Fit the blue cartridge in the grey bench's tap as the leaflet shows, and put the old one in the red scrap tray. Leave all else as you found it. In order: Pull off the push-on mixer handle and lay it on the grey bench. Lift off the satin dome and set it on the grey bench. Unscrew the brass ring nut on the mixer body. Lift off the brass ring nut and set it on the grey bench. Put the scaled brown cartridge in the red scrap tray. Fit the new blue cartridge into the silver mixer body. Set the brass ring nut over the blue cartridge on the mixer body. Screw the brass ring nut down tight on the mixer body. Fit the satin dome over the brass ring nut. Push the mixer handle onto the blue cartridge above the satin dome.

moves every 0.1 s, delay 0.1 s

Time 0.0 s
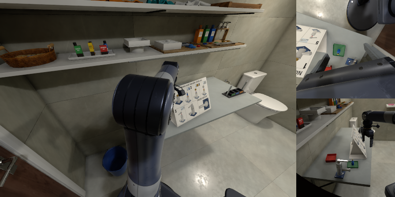C537 R524603367500600501446501416110e498531288 E442537

hold
B499497496
B495491485
B490482471
B485473458
B481466446
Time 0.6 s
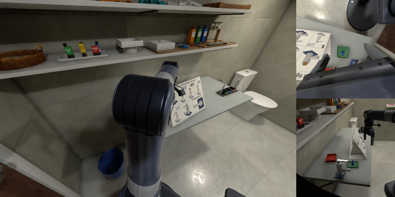C537 R525603367501600501446501416110e496531287 E442537

B478462438
B476458432
B474456428
B474456429
B476458431
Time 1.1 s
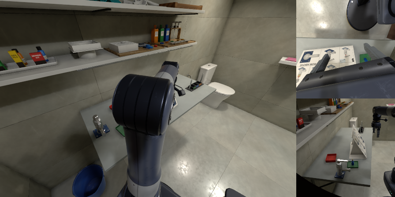C537 R524603367500600501446501416110e498531288 E442537

B479462438
B482468447
B485474459
B490482472
B495491486
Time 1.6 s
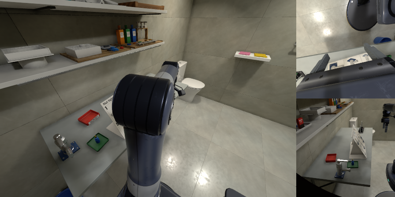C537 R524604367500600501446501416110e496531287 E442537

hold
hold
hold
hold
R500500500
E512501
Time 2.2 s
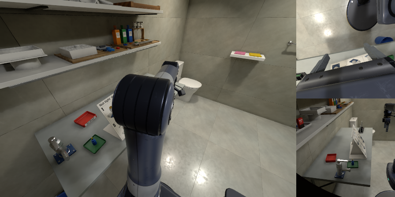C537 R524603367500600501446501416110e498531288 E442537

E537503
E571506
E601508
E620510
E623510
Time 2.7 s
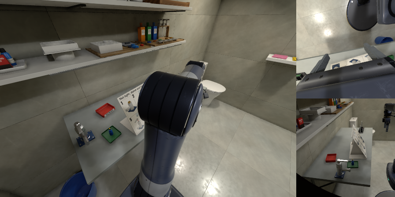C538 R566603353501600501422501437110e516530286 E460538

E608509
E578506
hold
hold
hold
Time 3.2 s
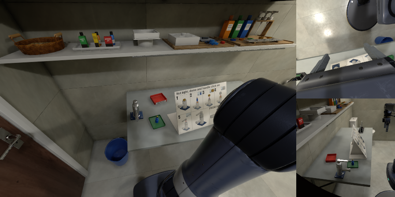C540 R614602309501600500402501479110e540529272 E487540

hold
hold
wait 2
R492500509500500500468
R482501518
R473502527
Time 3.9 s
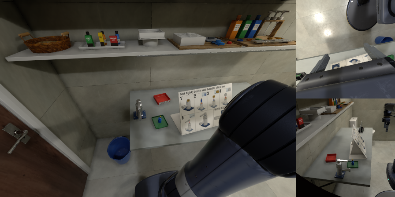C540 R613602311501600500402501480103e539529272 E488540

R467502533500501500500
R463503536
R462503535
R461503534500501500500
R460503533
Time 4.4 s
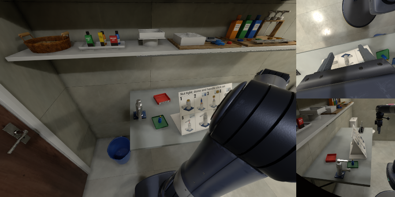C540 R594604329501600500402501481078e534529271 E488540

R459504532
R458504531501501501500
R457504530
R457503528500501501500
R456503527
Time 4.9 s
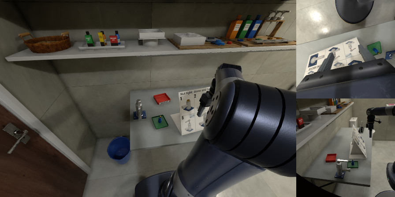C540 R571606346501600500402501482078e533529274 E488540

R455504526500501501500
R454505525
R453504524501501500500
R453504521
R452504520500501501500
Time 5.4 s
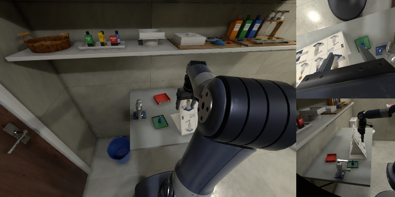C540 R546608360501600500401501484078e532530280 E488540

R452504519500502501500
R452505518
R451505516
R451505515
R451504514500501501500
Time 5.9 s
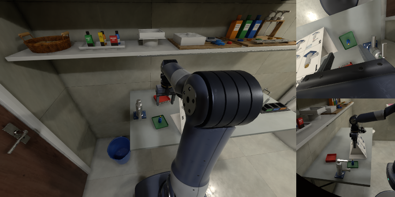C540 R519611370501600500401501486078e527532290 E488540

R450504513
R451505511
R455505510
R466503508
R477501505500501500500
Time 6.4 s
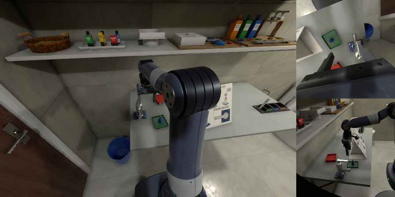C540 R493613376500600500401500487078e519536299 E488540

R489500502
hold
R501500499501500501500
hold
R501499499
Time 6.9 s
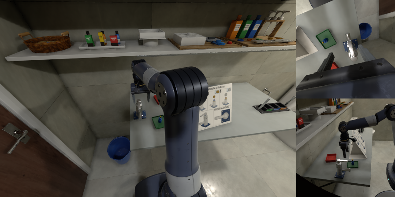C540 R489614377500600500401500488078e518536300 E488540

hold
hold
hold
R502499500
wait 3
R497503507500500500476
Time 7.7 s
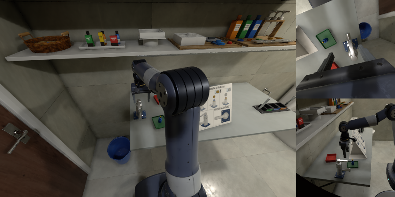C540 R489614377500600500401500488078e518536300 E488540

R494508515
R491512522
R490514525
R490517525
R492518521
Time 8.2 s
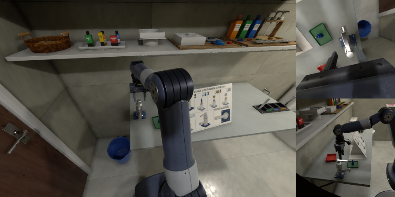C540 R484621389500600500401500488054e513543312 E488540

R494518514
R497517508
R499514504
R501511500
R501506499
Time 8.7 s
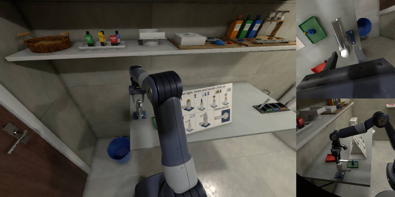C540 R482630394500600500401500488054e511547318 E488540

hold
hold
R501499499500500500460
R501499499500500500460
R501499499500500500460
R501499499500500500461
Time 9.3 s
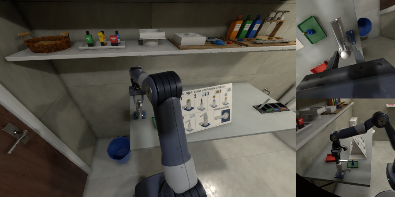C540 R482630394500600500401500488034e511547318 E488540

R500499499
hold
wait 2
R500495499
R500491499
R501488499
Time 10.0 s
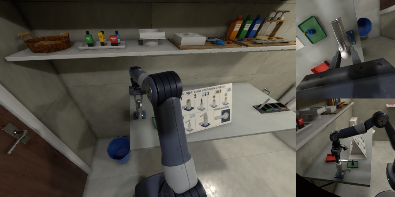C540 R482628394500600500401500488031e511547318 E488540

R503487502
R509488509
R515490517501500500500
R524495528503500501500
R530500536505500501500
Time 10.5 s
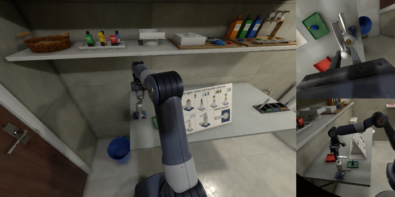C540 R489623401500600502401500488031e513549321 E488540

R532508538506500501500
R530517536506500500500
R525528530507500500500
R520538524507500501500
R514544516507500501500
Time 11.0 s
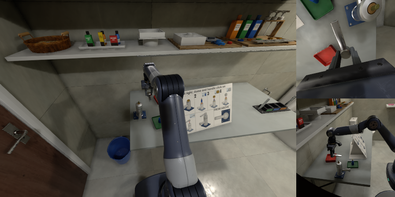C540 R503635420498599513401500488031e518557331 E488540

R509548510506500500500
R504547504505500500500
R501543501504500500500
R501532499
R500521498
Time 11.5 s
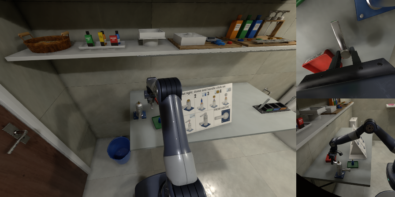C540 R505659423498598520401501488031e519563337 E488540

R500515499
R500512499
R500505499
hold
hold
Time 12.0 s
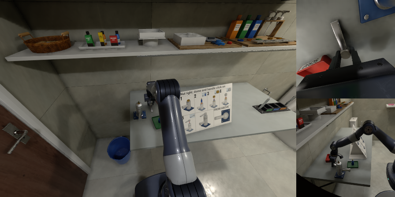C540 R505664423498598521401501488031e518565338 E488540

R501502499500500501523
hold
hold
R500499499
hold
hold
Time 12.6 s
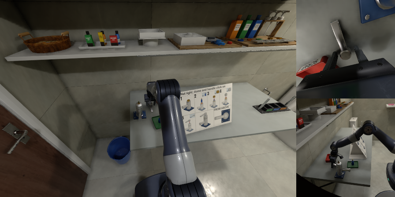C540 R505664423498598521401500488054e518565338 E488540

R501492499
R501482499
R500469499500500500516
R499458499499500499500
R498451496497500499500
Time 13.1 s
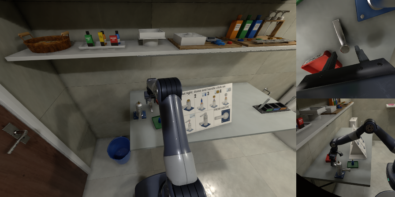C540 R505652423498598520401501488066e519560335 E488540

R496450493496500500500
R492451488495500500500
R487455481494500499500
R481463474493500499500
R475473467493500499500
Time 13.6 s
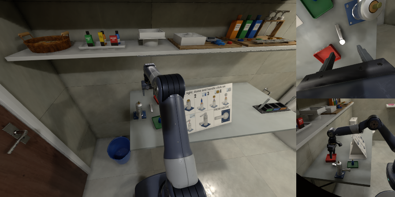C540 R499627414499599510401500488070e517553327 E488540

R471484462494500500500
R470492460494500500500
R474500465495500499500
R479507472497500500500
R487515482498500500500
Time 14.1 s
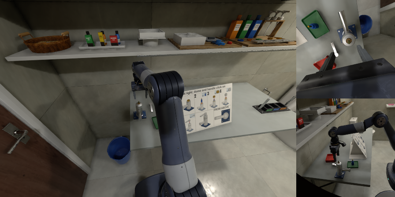C540 R484625396500600502401500488070e512547318 E488540

R495525491498500500500
R499528497
R500523499
R501517499
R501514499
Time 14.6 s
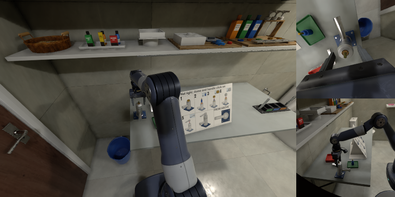C540 R482636394500600500401500488070e510549320 E488540

R501509499
hold
hold
R501499499500500500460
R501499499500500500460
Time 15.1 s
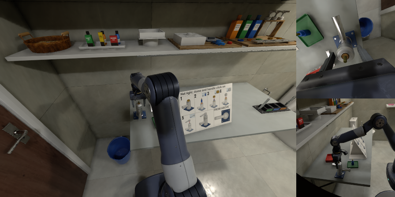C540 R482640394500600500401500488065e510550321 E488540

R501499499500500500460
R501499499500500500460
R500499499500500500490
R500499499500500500490
R500499499500500500490
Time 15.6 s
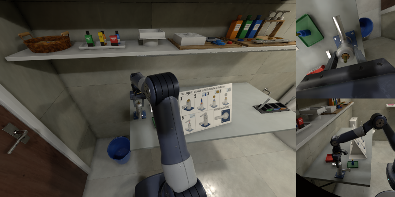C540 R482640394500600500401500488049e510550321 E488540

hold
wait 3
R501495499
R501491499
R501488499
R501484500
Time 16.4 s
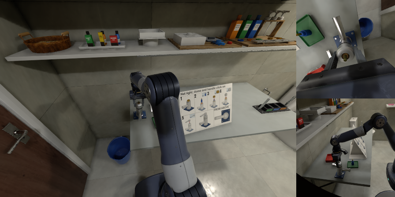C540 R482637394500600500401500488049e510549320 E488540

R501476500
R501470499
R502473494
R503481487
R506489473
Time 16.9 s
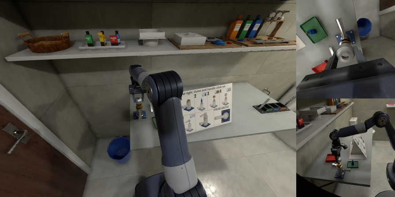C540 R483625392500600500401500488049e512545315 E488540

R509495459
R511497451
R512500448
R512506449
R511514451
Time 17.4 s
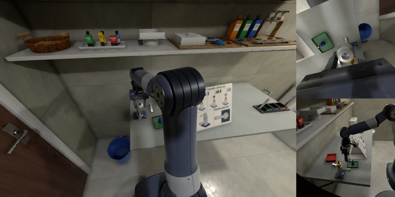C540 R487624369500600500401500488049e518534295 E488540

R509526458
R508537468
R506545478
R504548486
R502548492
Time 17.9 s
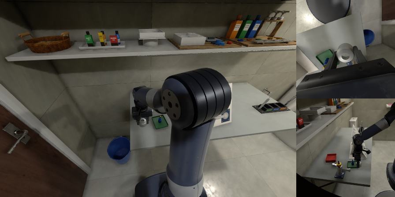C540 R491640352500600500401500488049e519532290 E488540

R501544496
R501534498
R501523499
R501516500
R501512500
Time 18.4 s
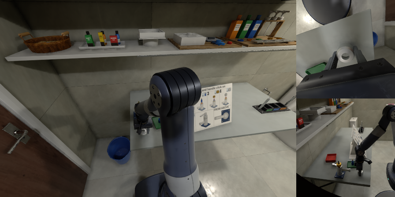C540 R491662350500600499401500488049e513538303 E488540

R501506500
R501502499
hold
hold
R500500499500500500521
hold
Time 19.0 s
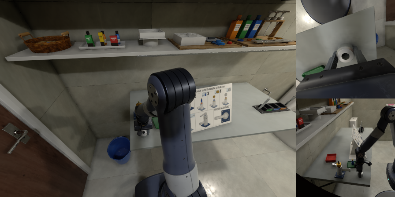C540 R491665350500600500401500488049e513539304 E488540

R501500500
hold
hold
hold
R500493500
R500482500
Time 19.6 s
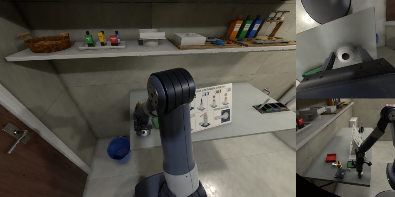C540 R491665350500600499401500488070e513538303 E488540

R500469500
R500457501
R500451503500508500492
R500450507500521500500
R498452514500533500500
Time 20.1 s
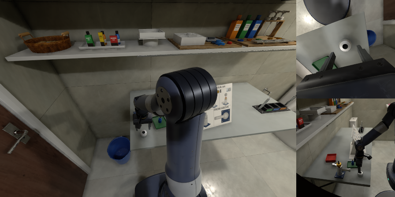C540 R491644351500600500400500497062e519532290 E488540

R495455522500541500500
R494464530500546499500
R493475536500548499500
R492485541500549500500
R492493542500548500500
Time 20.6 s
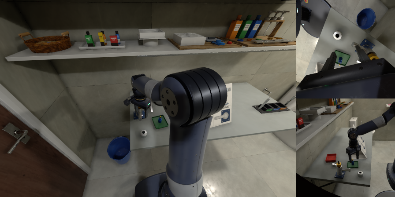C540 R488624366500600500429500571062e518534296 E488540

R491498542500547500500
R491500543501548499500
R492503540501544499500
R494506534501536500500
R496513525501530500500
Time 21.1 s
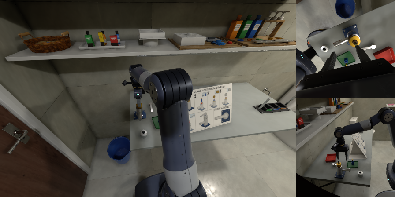C540 R483624389500600500508500600062e512544314 E488540

R498523512501526500500
R499526503501521500500
R500522500501516500500
R501518499500510500500
R501514499500506500500
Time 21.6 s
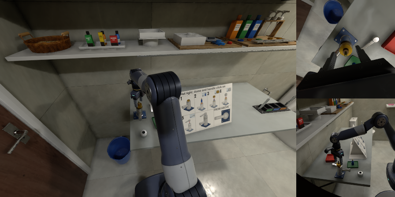C540 R482635394500600500547500588062e510549320 E488540

R501509499500503500460
R501503499500501500460
R501500499500500500460
R501499499501499501460
R501499499501499501460
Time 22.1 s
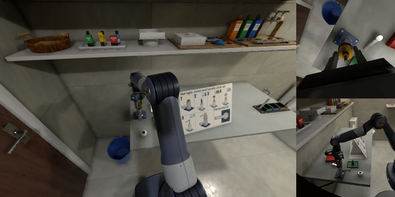C540 R482639394500600500551500586041e510549320 E488540

R500499499500500500490
R500499499500500500490
R500499499500500500490
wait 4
R501499499500475500500
R500498499500450500500
R501498499500441501500
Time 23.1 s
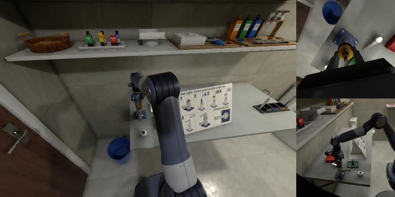C540 R482639394500600500527500596041e510549320 E488540

R500497499499441501500
R500497499499440501500
R500497499499441501500
R500496499499441501500
R500496500499441501500
